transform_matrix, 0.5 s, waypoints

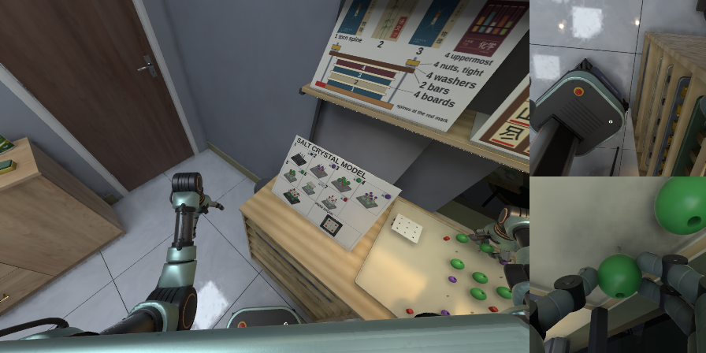R 326 -849 823, -4 -42 -91, 100 -9 0, 28, tips 0 -23 145, 12 22 147, -12 22 147. L 475 213 846, 0 0 -100, 73 -68 0, 126, tips 0 75 145, 12 -74 147, -12 -74 147. Base. Camera 131 -6 1499, 65 -3 -76, -4 -100 0
right matrix: 0.079 0.996 -0.040 0.326 0.903 -0.089 -0.420 -0.849 -0.422 -0.003 -0.907 0.823; gripper: 0.028; thumb: 0.000 -0.023 0.145; index: 0.012 0.022 0.147; middle: -0.012 0.022 0.147
left matrix: 0.683 0.731 -0.003 0.475 0.731 -0.683 -0.002 0.213 -0.003 -0.001 -1.000 0.846; gripper: 0.126; thumb: 0.000 0.075 0.145; index: 0.012 -0.074 0.147; middle: -0.012 -0.074 0.147
base: 0.000 0.000 0.000

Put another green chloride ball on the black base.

right matrix: 0.086 0.995 -0.044 0.363 0.902 -0.096 -0.421 -0.805 -0.423 -0.003 -0.906 0.869; gripper: 0.014; thumb: 0.000 -0.018 0.144; index: 0.012 0.018 0.146; middle: -0.012 0.018 0.146
left matrix: 0.683 0.731 -0.002 0.475 0.731 -0.683 -0.003 0.213 -0.004 0.001 -1.000 0.846
